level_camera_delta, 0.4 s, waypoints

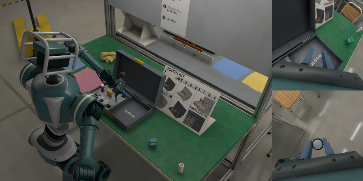R -35 1126 350, 41 91 -3, -7 0 -100, 35. L -29 1146 1287, 72 67 -16, -17 -5 -98, 30. Base. Camera 2094, 1 65 76, 100 -1 0

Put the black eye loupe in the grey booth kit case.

R599501564500479500496 L445454525496490506500
